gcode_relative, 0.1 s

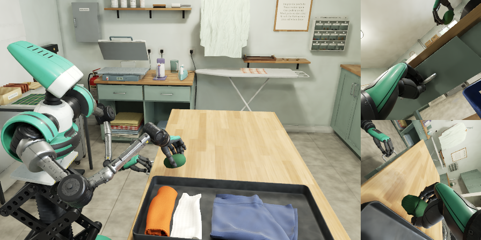R 591 -71 264, 41 7 -91, 4 99 9, 47, tips 15 9 125, 21 72 126, 4 70 126, -13 68 121, -28 90 109. L 420 198 43, 87 0 -49, -49 2 -87, 0, tips 15 -41 124, 21 -53 125, 4 -52 125, -13 -54 121, -28 -53 109. Base. Camera 697 -1182 879, -7 93 -37, 100 8 0

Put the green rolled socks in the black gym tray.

T1 G91 G1 X6.4 Y-3.6 Z-0.1 A0.0 B0.0 C0.0 S32.6
T2 M100 (middle) 0.2 5.2 -3.6
